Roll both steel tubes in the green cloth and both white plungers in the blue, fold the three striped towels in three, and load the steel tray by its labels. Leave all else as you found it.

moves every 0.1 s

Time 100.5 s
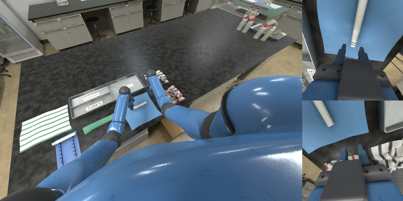C559 R501694390500600500465500594034e528634314 L454696351501600500550500413041e449638273 E479559

L459495478
L456495476500500501500
L453495475500500501503
L452496475
L452496475
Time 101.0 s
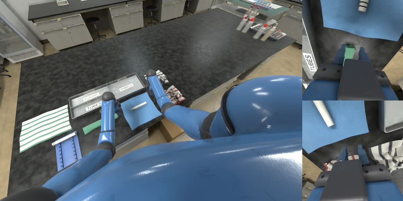C559 R501694390500600500465500594034e528634315 L428694338500600500550500413044e441644261 E479559

L452497475500499500500
L453498475
L455498476
L456498478
L458499479
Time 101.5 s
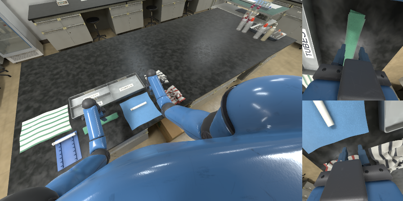C559 R501694390500600500465500594034e528634315 L403693326501600501551500414044e434647253 E479559

L460500479
L459501478
L456501477
L454500476
L453500475
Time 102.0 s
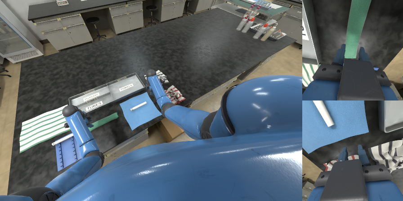C559 R501694390500600500465500594034e528634314 L379693313501600501551500414044e428646250 E479559

L452501475
L452501475
L453501476
L454501477
L457502477
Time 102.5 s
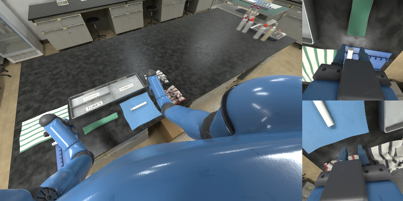C559 R501694390500600500465500594034e528634314 L353694300501600501551500414044e417643250 E479559

L460502479
L465502481
L469502484
L475502487
L480503489
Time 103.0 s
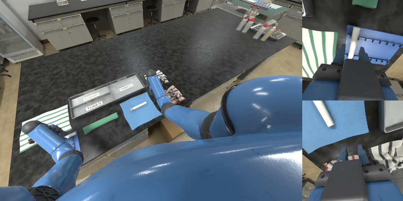C559 R501694390500600500465500594034e528634314 L336696291501600500551500414044e406639250 E479559

L487505492
L493507496
L496513497
L497519498
L498519499
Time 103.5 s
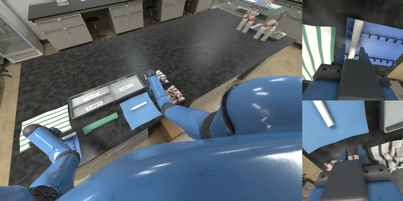C559 R501694390500600500465500594034e528634314 L333703289501600500551500414044e402637250 E479559

L499516499
L500510499
hold
hold
L500499500500500501472
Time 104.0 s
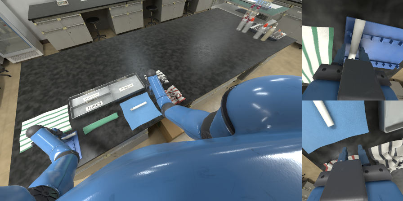C559 R501694390500600500465500594034e528634314 L332706288500600500551500414044e402637250 E479559

hold
hold
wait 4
L501500500500500500493
L501500500500500500504
hold
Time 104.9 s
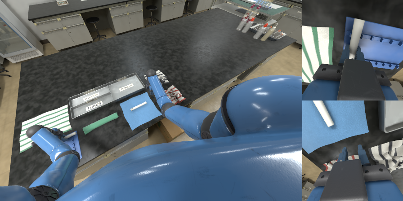C559 R501694390500600500465500594034e528634314 L333706288500600500551500414022e402637250 E479559

hold
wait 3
L500489500
L501478501
L502475501
L503479502
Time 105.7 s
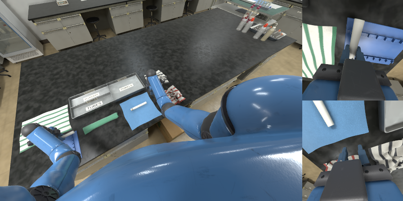C559 R501694390500600500465500594034e528634314 L333698289499600500551501414022e403638249 E479559

L507485504
L511491507
L517494510
L523495514
L529495517
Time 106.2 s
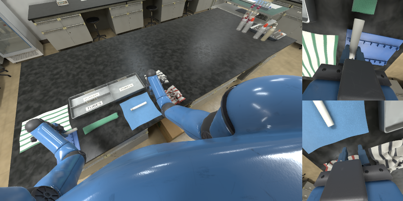C559 R501694390500600500465500594034e528634314 L342694294499600500551501414022e408640250 E479559

L534495520
L538495522500501499500
L541496524
L543497526
L545497527
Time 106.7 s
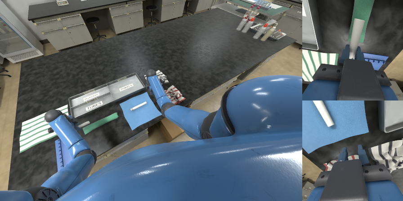C559 R501694390500600500465500594034e528634314 L364692307500600500550500413022e419644251 E479559

L547498527
L547498528
L546498527
L545498527500501500500
L543499526
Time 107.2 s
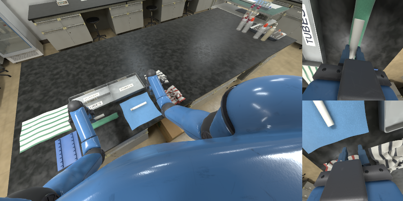C559 R501694390500600500465500594034e528634314 L389691322499600500549500413022e428645254 E479559

L542500524
L540500523
L538500522
L538500523
L540501523
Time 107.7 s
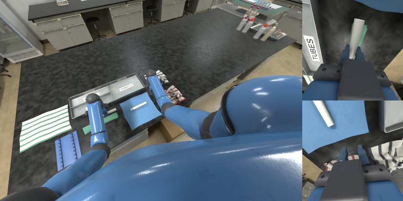C559 R501694390500600500465500594034e528634314 L411691335499600500549500413022e434645259 E479559

L541503523
L541503523
L541503523
L541504523
L540505523
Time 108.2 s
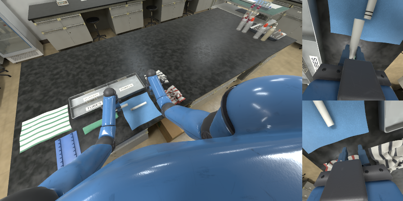C559 R501694390500600500465500594034e528634314 L434694348499600500549500413022e441641268 E479559

L539505522
L537505521
L534505520
L531504519
L529504518
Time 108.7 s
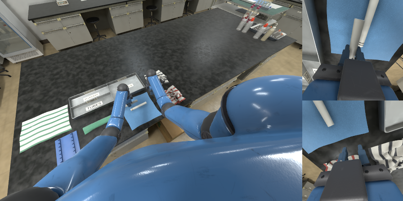C559 R501694390500600500465500594034e528634314 L453697359499600500549500413022e448635278 E479559

L525504516
L522504514
L520505513
L518505512
L514504510
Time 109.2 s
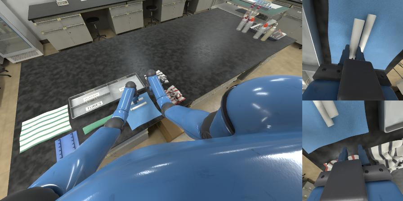C559 R501694390500600500465500594034e528634314 L464700366500600500549500413022e453626288 E479559

L510503507
L505501504
hold
hold
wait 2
R500500500 L500500500
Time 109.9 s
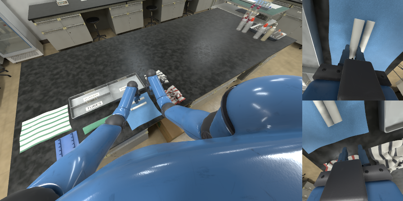C559 R501694390500600500465500594034e528634314 L466701368500600500549500413022e455623291 E479559

R500505500e500505500 L500505500e500506499
R500513500e500513500 L500513500e500515499
R500519499e500520500 L500519499e500521499
R500518500e500520500 L500518500e500521499
R500513500e500514500 L500513500e500515499
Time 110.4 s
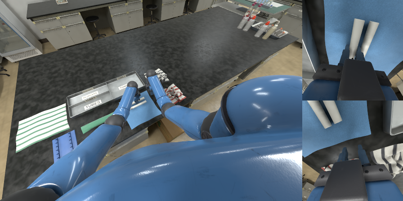C559 R501694390500600500465500594034e528634314 L466701368500600500549500413022e455623291 E479559

hold
hold
hold
hold
hold
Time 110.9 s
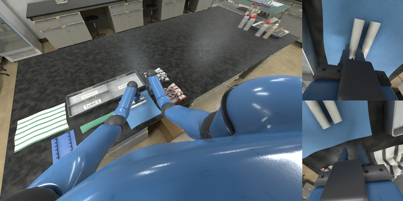C559 R501694390500600500465500594034e528634315 L466701368500600500549500413022e455624291 E479559

L501501501500500499510
L501501501500500499506
hold
hold
R500500500
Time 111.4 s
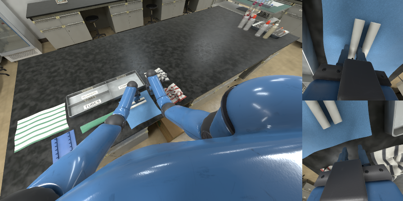C559 R501694390500600501465500594034e528635315 L467701368500600500549500413028e455623291 E479559

hold
hold
hold
R498499500500495500500 L500492500
R495499500500490500497 L500485500
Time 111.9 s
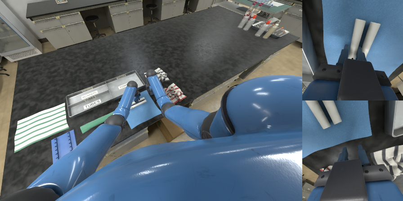C559 R501694390500600500463500593034e528634315 L467700368501600500549500413028e455623291 E479559

R492498499500489500500 L500483500
R490498499499491500500 L499485499
R488498499499495500500 L494489499
R486498500 L487493500500500500503
R484498501 L477495500
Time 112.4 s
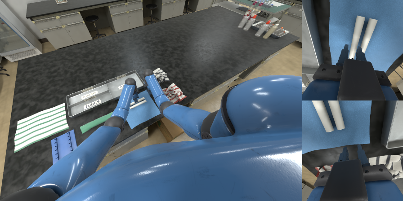C559 R495693390500600500451501587031e525633316 L464693368500600500549500413028e453625289 E479559

R482498501 L470496500500500500504
R480499500 L467497501
R479500500 L469499502
R476503500 L472505505
R475508500 L475511507
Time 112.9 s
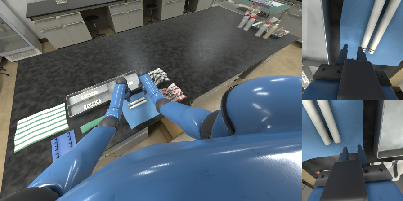C559 R484693390501600500451501587031e519628319 L447693369501600500549500413032e446625290 E479559

R479511500 L482514507
R487512500 L489514505
R494510499 L495511502
R498508499 L499508500
R500506500 L500506499
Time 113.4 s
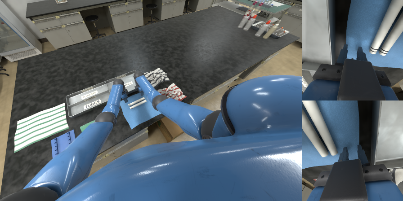C559 R477699390501600499451501587031e514624322 L442699371501600500549500413032e443621294 E479559

R501504500 L500504500
R501502500 L500502500
R500501500
hold
hold
hold
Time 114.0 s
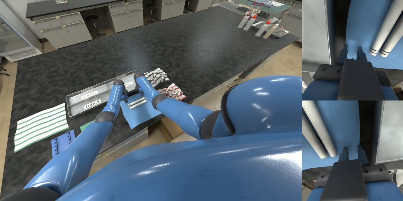C559 R477701390500600500451501587031e514623322 L442701371501600500549500413032e443620294 E479559

hold
hold
R501499500
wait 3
R500500499 L500500500
R500501499 L500501500
R500502500 L500502500
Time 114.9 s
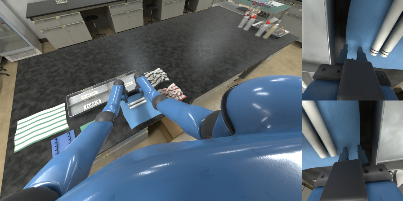C559 R477701390500600500451501587031e514624322 L442701372501600500549500413032e443620295 E479559

R500502500 L500503500
R500503500
L500503499
hold
R500502500500500500500
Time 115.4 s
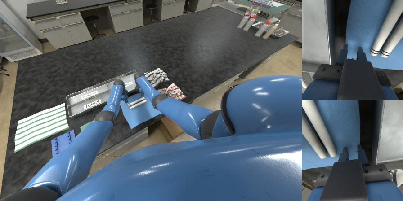C559 R477701391500600500451500587031e514623323 L441701372500600500549500413032e443620295 E479559

R500503499500500500497 L501504499500500500496
R501503499 L501504498
R501503498500500500492 L501503497499500500490
R502503498 L501503497
R502503497499500500496 L501503497500500500490
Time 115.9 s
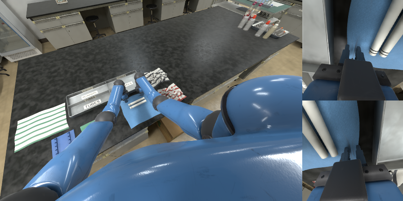C559 R477701390500600501451499587023e515625321 L442701372500600500549500413022e444620295 E479559

R502503497 L502504497
R502503497500500500495 L502503497499500500496
R502503497 L501503496
R501503497499500499496 L501503497500500499496
R501503497 L501504497
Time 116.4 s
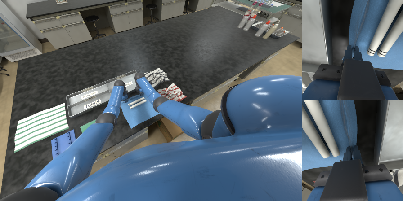C559 R478701389500600500451500587010e515626320 L443701371500600501549500413010e444622293 E479559

R502504497500500500497 L501503496499500500497
hold
R502504497 L501503497
R502504497 L501504497
hold
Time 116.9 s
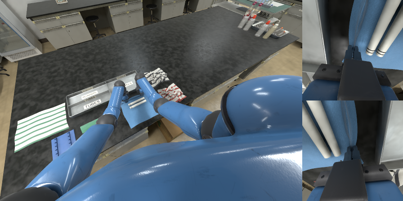C559 R478701388500600501451499587007e516628319 L443701370500600500549500413007e444624292 E479559

R502503498
L501503498
R501504499
hold
hold
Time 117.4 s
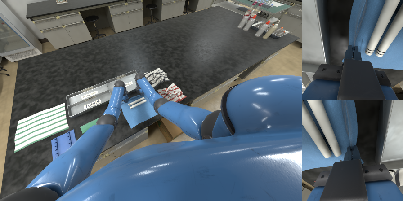C559 R478701388500600501451499587007e516628319 L443701369500600500549500413007e444624292 E479559

R501501498 L500501498500500500500
R501498498500499500500 L500497497501499501500
R501494498502499501500 L501493496502499501500
R502491497503500501495 L501491496503500501495
R502490496503500502500 L502490495503500502500
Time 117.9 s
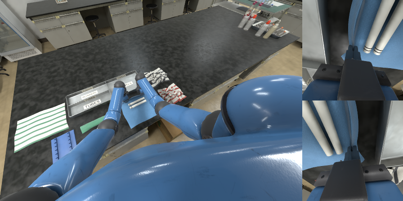C559 R479698386498600503451496587004e518631315 L444698367499600504550504413005e445628286 E479559

R502490495503500502500 L502490494503500503500
R503491495503500502500 L503491494503500502500
R503492494504500502500 L504492494504500502500
R504492492504500502500 L504492492505500503500
R505492491505500503500 L504492491505500503500
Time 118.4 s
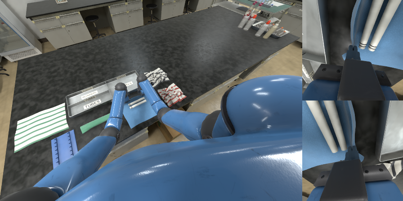C559 R481693383494599511451488586002e522637307 L446693364494599512549513414002e447635278 E479559

R506493491506500503500 L505493490505500503500
R506495490506500503500 L506495490506500503500
R505498490506500504500 L506498491506500504500
R505500490506500504500 L506500491506500504500
R506501491507500504500 L506501490507500504500
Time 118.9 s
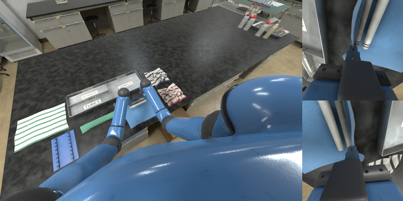C559 R484692378487597522452474584002e529644296 L449691359487597523548526416002e449641267 E479559

R506500490507500504500 L505500490507500504500
R505500490506500503500 L505500490506500503500
R505501491505500503500 L505501491505500503500
R504502492504500503500 L505502492504500503500
R504503493504500502500 L504502493504500502500
